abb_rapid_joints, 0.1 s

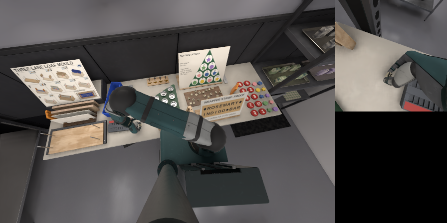R joints -70 64 95 34 -97, 239 380 20, 52 -31 -79, -82 6 -56, 5, tips 15 33 124, 16 61 125, 7 44 65. Torso joints 827. Base. Head -3 68. Camera -3 171 893, 37 -2 -93, -5 -100 0
MoveAbsJ [-69.6,64.1,95.0,34.1,-97.0], vmax, fine, tool0;
g_MoveTo 5.3;
Set_thumb [15.2,32.6,124.4];
Set_index [15.6,61.3,125.4];
Set_middle [6.5,44.5,64.6];
Set_torso [826.6];
Set_base [0.0,0.0,0.0];
Set_head [-2.6,68.0];

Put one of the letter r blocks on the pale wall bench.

MoveAbsJ [-69.6,64.2,94.9,34.2,-97.0], vmax, fine, tool0;
g_MoveTo 0.0;
Set_thumb [15.2,33.1,124.4];
Set_index [15.6,60.9,125.3];
Set_middle [6.5,43.4,65.2];
